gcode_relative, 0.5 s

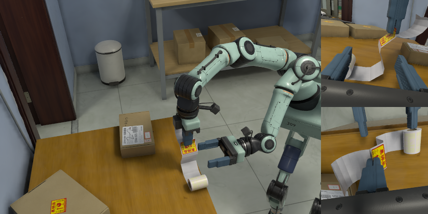R 484 -359 127, -3 -4 -100, 64 76 -5, 0. L 461 -298 73, 76 -65 5, -65 -76 -3, 81. Camera 1183 48 875, -65 -47 -60, -55 83 -6

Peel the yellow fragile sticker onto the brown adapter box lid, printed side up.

T1 G91 G1 X14.2 Y16.3 Z0.4 A0.0 B0.0 C0.0 S0.0
T2 G91 G1 X5.3 Y7.2 Z-1.9 A-1.1 B0.5 C0.0 S89.9
